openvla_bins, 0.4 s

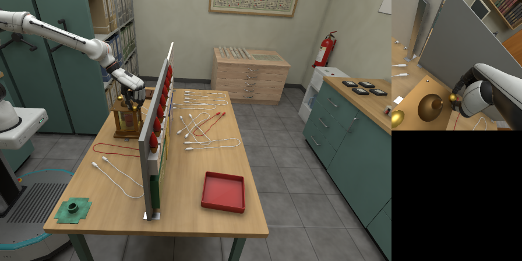R -305 -123 1127, -8 87 49, 100 6 5, 6, tips 14 47 176, 27 86 179, 9 63 99, -14 59 88, -30 57 80. Base. Camera 753, 6 -82 -57

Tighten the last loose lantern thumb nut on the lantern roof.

128 128 128 128 128 128 21 127 113 130 126 142 132 128 128 128 128 128 128 128 128 128 128 128 128
